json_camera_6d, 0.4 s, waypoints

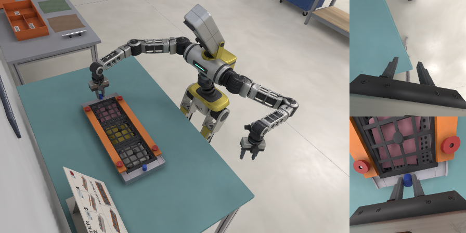R -464 -130 1684, -9 68 73, -84 34 -43, 23. L 374 208 1386, -9 74 67, 100 7 6, 50. Base. Camera 1267, 9 -68 -73
{"right": {"position": [-0.464, -0.130, 1.684], "rotation": [0.542, 0.648, -0.535, -0.835, 0.344, -0.429], "gripper": 0.023}, "left": {"position": [0.374, 0.208, 1.386], "rotation": [-0.002, -0.671, 0.741, 0.996, 0.065, 0.062], "gripper": 0.050}, "base": [0.000, 0.000, 0.000]}

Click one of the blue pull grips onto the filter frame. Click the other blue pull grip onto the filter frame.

{"right": {"position": [-0.472, -0.137, 1.693], "rotation": [0.537, 0.654, -0.533, -0.838, 0.338, -0.429], "gripper": 0.010}, "left": {"position": [0.374, 0.208, 1.386], "rotation": [-0.003, -0.666, 0.746, 0.996, 0.068, 0.065], "gripper": 0.050}, "base": [0.000, 0.000, 0.000]}
